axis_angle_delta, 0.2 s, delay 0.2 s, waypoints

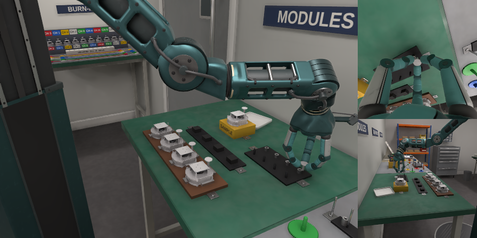R 548 272 47, 0 0 -100, -17 -98 0, 16, tips 0 -17 152, 14 8 152, -13 8 152. Base. Camera 503 -364 429, -39 82 -42, 91 42 -2

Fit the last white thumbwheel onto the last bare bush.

position: -7.1 1.1 3.0; rotation: -0.68 0.72 0.11 0.1; gripper: 0.1; thumb: 0.0 0.4 -0.1; index: -0.5 -0.3 -0.2; middle: 0.5 -0.3 -0.3
base: 0.0 0.0 0.0
